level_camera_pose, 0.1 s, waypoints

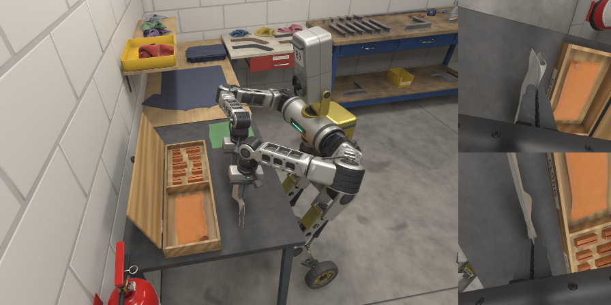R -18 775 899, -16 99 -2, -98 -16 -14, 2. L 5 774 731, -15 99 -2, -98 -16 -14, 2. Base. Camera 1793, -3 62 78, 100 5 0
R496694475484599498402484486002 L501693433485599498402484486002 B500500500

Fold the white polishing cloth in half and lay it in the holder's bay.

R489690474478598497403478486000 L495690432478597497403478487000
